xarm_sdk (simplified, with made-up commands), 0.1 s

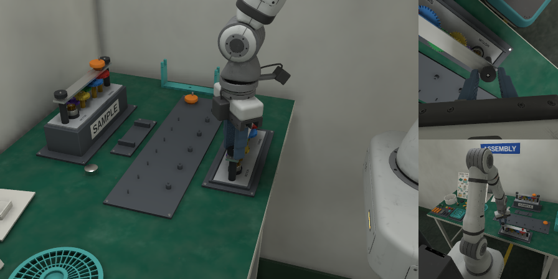R 427 -11 84, 0 0 -100, -64 77 0, 31. Base. Camera 307 709 568, 19 -82 -54, -97 -25 3
arm.set_servo_cartesian([426.6, -11.3, 83.9, 180.0, -0.1, -140.1])
arm.set_gripper_position(242)
base.move(0.0, 0.0, 0.0)

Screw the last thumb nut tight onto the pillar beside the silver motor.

arm.set_servo_cartesian([427.0, -11.0, 83.9, 180.0, -0.1, -112.1])
base.move(0.1, 0.0, 0.0)
